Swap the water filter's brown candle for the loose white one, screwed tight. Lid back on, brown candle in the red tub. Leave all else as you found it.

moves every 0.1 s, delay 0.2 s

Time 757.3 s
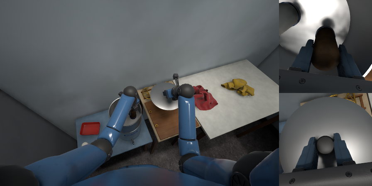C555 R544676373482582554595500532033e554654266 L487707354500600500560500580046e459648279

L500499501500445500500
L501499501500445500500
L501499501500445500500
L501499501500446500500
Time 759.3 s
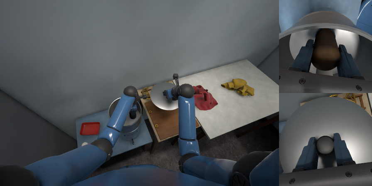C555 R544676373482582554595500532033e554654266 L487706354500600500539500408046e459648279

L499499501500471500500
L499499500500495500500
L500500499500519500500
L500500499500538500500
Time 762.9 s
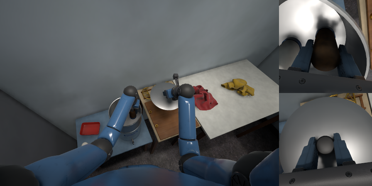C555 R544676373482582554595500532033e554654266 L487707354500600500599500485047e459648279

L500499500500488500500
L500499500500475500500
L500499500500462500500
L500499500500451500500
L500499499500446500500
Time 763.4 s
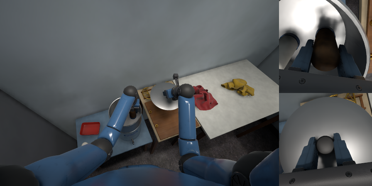C555 R544676373482582554595500532033e554654266 L487707354500600500598500520047e459648280

L500499500500445500500
L501499500500445500500
L501499500500445500500
L501499500500445500500
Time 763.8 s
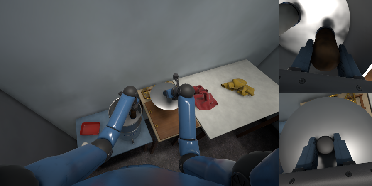C555 R544676373482582554595500532033e554654266 L487706354500600500560500580047e459648279

L501499500500446500500
L501499501500446500500
L501499501500445500500
L501499501500445500500
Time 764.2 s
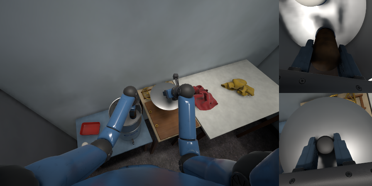C555 R544676373482582554595500532033e554654267 L487706354500600500481500598047e459648279

L501499502500445500500
L501499502500445500500
L501499502500445500500
L500499502500445500500
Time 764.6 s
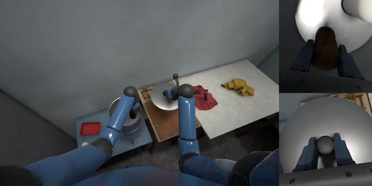C555 R544675374482582554595500532033e554654267 L487706354500600500414500551047e459648279

L500499502500445499500
L500499502500445500500
L500499502500445500500
L499499502501445500500
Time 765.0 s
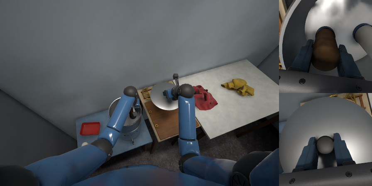C555 R544676374482582554595500532033e554654267 L487706354500600500408500461047e459648279

L499499502501445500500
L499499502500445500500
L499499502500445500500
L499499502500446500500
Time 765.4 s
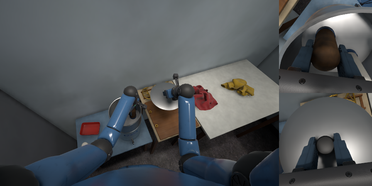C555 R544676373482582554595500532033e554654267 L487706354500600500468500405047e459648279

L498499501500446500500
L498499501500445500500
L498499501500447500510
L499499500500456500508
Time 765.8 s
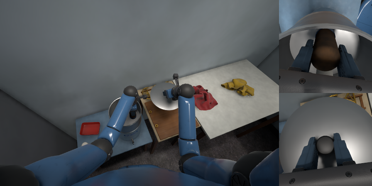C555 R544676373482582554595500532033e554654266 L487706354500600500539500408047e459648279

L499499500500471500500
L499499500500495500500
L499499500500518500500
L500500499500538500500
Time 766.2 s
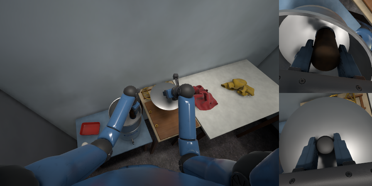C555 R544676373482582554595500532033e554654266 L487706354500600500580500439057e459648279

L500500499500550500500
L500500499500554500500
L500500500500554500500
L500500500500555500500
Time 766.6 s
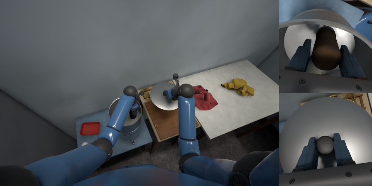C555 R544676373482582554595500532033e554654266 L487706354500600500533500406055e459648279

L500499500501555500500
L500499500501554500500
L500500499500555500500
L500500499500555500500
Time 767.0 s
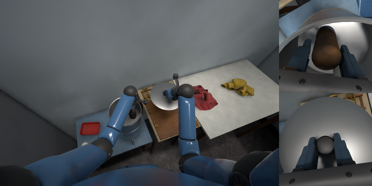C555 R544676373482582554595500532033e554654266 L487706354500600501444501417055e459648279

L500499500500555500500
L499500500500555500500
L499500499500554500500
L500500499500554501500
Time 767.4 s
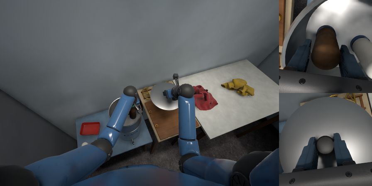C555 R544676373482582554595500532033e554654266 L487706354500600500403500477055e459648279

L500499500500555501500
L500499500500555500500
L500499500500555500500
L500500500500555500500
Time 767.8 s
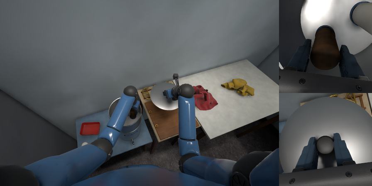C555 R544676373482582554595500532033e554654266 L487706354500600500418500557055e459648279

L500500500500554500500
L500499500500554500500
L500499499501555500500
L500499499501555500500
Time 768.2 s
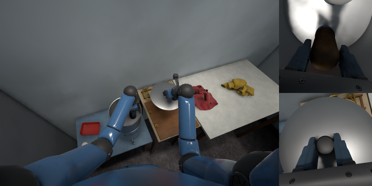C555 R544676373482582554595500532033e554654266 L487706354500600500487500599055e459647280

L500500499500555500500
L500500500500555500500
L500500500500554500500
L500500500500554500500
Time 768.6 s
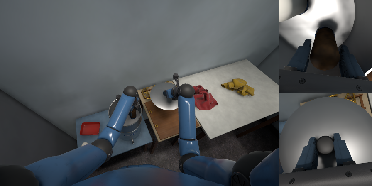C555 R544676373482582554595500532033e554654266 L487706354500600500565500576055e459648279

L500500499500553500482
L500499499500543500500
L500499500500531500500
L500499500500517500500
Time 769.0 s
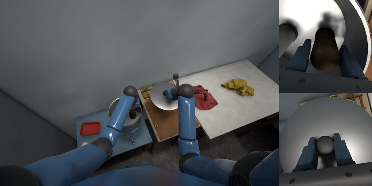C555 R544676373482582554595500532033e554654266 L487706354500600500600500506055e459648279

hold
hold
hold
hold
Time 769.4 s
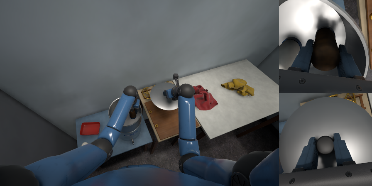C555 R544676373482582554595500532033e554654266 L487706354500600500599500485047e459648279

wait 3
L499499499
hold
hold
L500499499500488500500
L500499499500475500500
L500499499500462500500
L500499499500451500500
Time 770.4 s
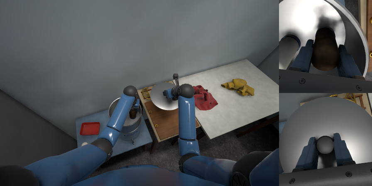C555 R544676373482582554595500532033e554654266 L487706354500600500600500504047e459648279

L500499499500446500500
L500499499500445500500
L500499499500445500500
L500499499500445500500
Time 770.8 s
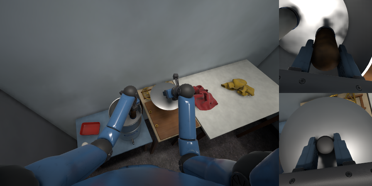C555 R544676373482582554595500532033e554654266 L487706354500600500568500573047e459648279

L501499499500446500500
L501499499500445500500
L501499500500445500500
L501499500500445500500
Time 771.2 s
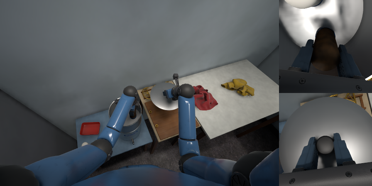C555 R544676373482582554595500532033e554654266 L487706354500600500491500600047e459648279

L501499500500445500500
L501499501500446500500
L501499501500446500500
L501499501500445500500
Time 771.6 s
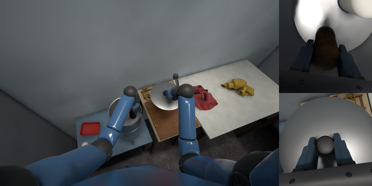C555 R544676374482582554595500532033e554654267 L487706354500600500420500560047e459648279

L500499501500445499500
L500499501500445499500
L500499501500445500500
L500499501500445500500
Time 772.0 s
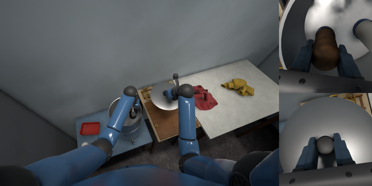C555 R544676373482582554595500532033e554654267 L487706354500600500402500481047e459648279

L500499501500445500500
L499499501500445500500
L499499501500445500500
L499499501500445500500
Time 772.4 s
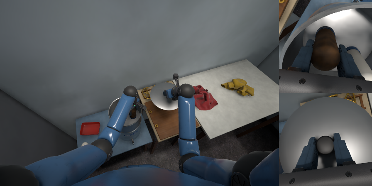C555 R544676373482582554595500532033e554654266 L487706354500600500449500414047e459648279

L499499501500445500500
L499499500500445500500
L499499500500445500500
L499499500500447500510
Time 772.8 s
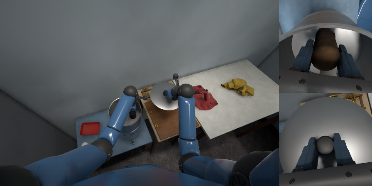C555 R544676373482582554595500532033e554654266 L487706354500600500530500404047e459648279

L499499499500457500508
L499499499500471500500
L499499499500495500500
L499500500500519500500
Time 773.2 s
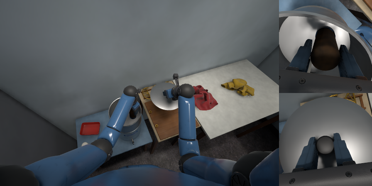C555 R544676373482582554595500532033e554654266 L487706354500600500581500441055e459648279

L500500500500538500500
L500500500500549500500
L500500500500554500500
L500499500500555500500
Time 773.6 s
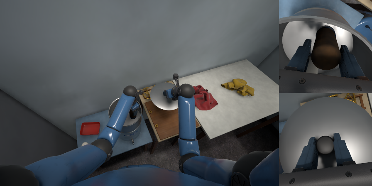C555 R544676373482582554595500532033e554654266 L487706354500600500543500410055e459648279

L500499499500555500500
L500499499500554500500
L500500499500554500500
L500500500500555500500
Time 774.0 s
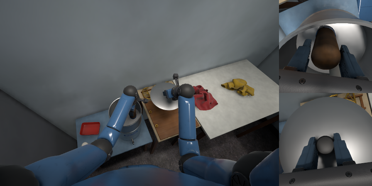C555 R544676373482582554595500532033e554654266 L487706354500600500462500408055e459648279

L500500500500555500500
L500499500500555500500
L500499500500555500500
L500500500500553500482
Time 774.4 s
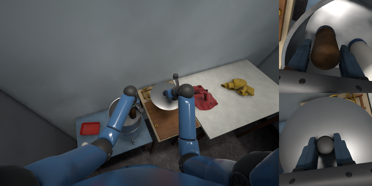C555 R544676373482582554595500532033e554654266 L487706354500600500406500467055e459648279

L500500499500543500500
L500499499500529500500
L500499499500505500500
L500500500500481500500
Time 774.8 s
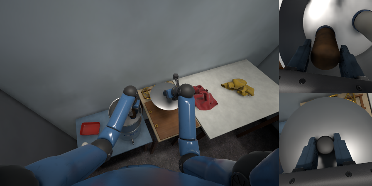C555 R544676373482582554595500532033e554654266 L487706354500600500405500531048e459648279

L500500500500462500500
L500500500500451500500
L500500500500446500500
L500500500500445500500
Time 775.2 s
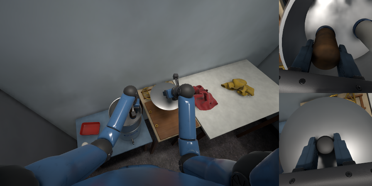C555 R544676374482582554595500532033e554654267 L487705354500600500402500481047e459648279

L500500500500445500500
L500500500500445500500
L500500500500445500500
L500499500500445500500
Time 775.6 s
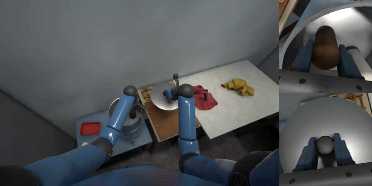C555 R544676373482582554595500532033e554654267 L487705354500600500449500414047e459648279

L500499500500446500500
L500498500500446500500
L500497500500445500500
L500497500500447500500
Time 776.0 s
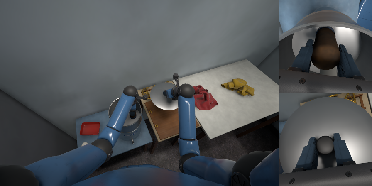C555 R544676373482582554595500532033e554654266 L487705354500600500529500404047e459648279

L500497500500457500500
L500497499500469500500
L500497499500483500500
hold
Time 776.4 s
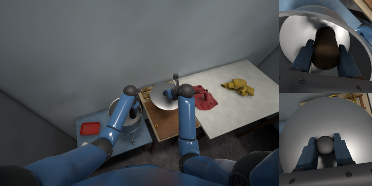C555 R544676373482582554595500532033e554654266 L487704354500600500583500445047e459648279

L500499500
hold
L500497500
L500489499
L500478499501500500500
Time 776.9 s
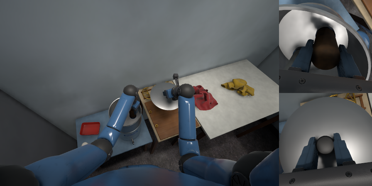C555 R544676373482582554595500532033e554654266 L487704354500600500584500446047e459648279

L499464499505502498500
L499453498509504497500
L498448497512504496500
L495448496513504496500
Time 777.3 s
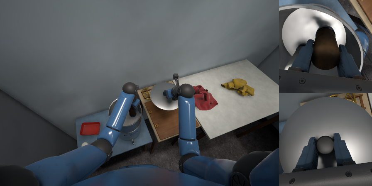C555 R544676373482582554595500532033e554654266 L487692354502600505583501444047e458649276

L481456496513500498500
L465468497513495499500
L453482498511491500500
L446494498509488501500
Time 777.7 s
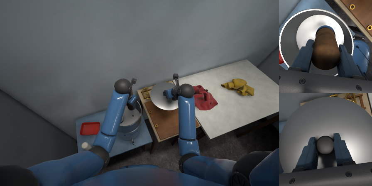C555 R544676373482582554595500532033e554654266 L481672352506597525582509444047e454652269

L444499498509487501500
L444499497509487500500
L445500497508487500500
L445502497508488500500
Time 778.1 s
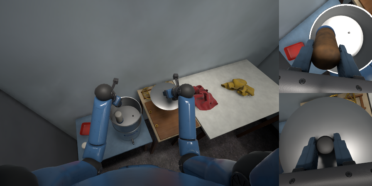C555 R544676373482582554595500532033e554654266 L455669351500591541592517463047e447655258

L446509497506488499500
L449517496502489498500
L453527496498490497500
L459535496494491497500
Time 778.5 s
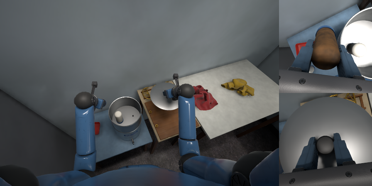C555 R544676373482582554595500532033e554654267 L434672350494588547596517480047e445656251

L465542495491493497500
L470546495489494496500
L472547495487495496500
L472547495487495496500
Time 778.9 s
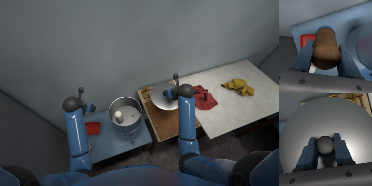C555 R544676373482582554595500532033e554654266 L416688348494593537599511490047e443655253

L473546495487494497500
L473545494487494497500
L474543494488495498500
L476540495489495498500
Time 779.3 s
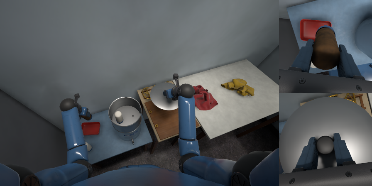C555 R544676373482582554595500532033e554654266 L404710345497598517600503497047e437653264

L481531496491496499500
L486521497494497499500
L494510498
R500499499
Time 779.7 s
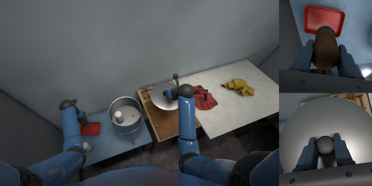C555 R544676373482582554595500532033e554654266 L394726343500600502600500504047e430649274

hold
hold
L500499499499500500500
hold
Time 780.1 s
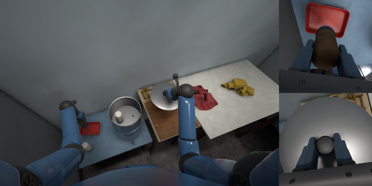C555 R544676373482582554595500532033e554654266 L393728343500600501600500504047e430649274

R500501500 L500501500
R500507500e500508499 L500507500e500508499
R500515499e500517499 L500515500e500517499
R500522499e500522499 L500521500e500522499
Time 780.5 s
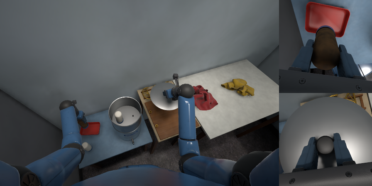C555 R544676374482582554595500532033e554655266 L393728343500600500600500505047e430650275

R500525500e500522498 L500525500e500521500
R500523500e500521499 L500523500e500521500
R500520499e500521499 L500520500e500521499
R501519499e500521499 L500519500e500521499
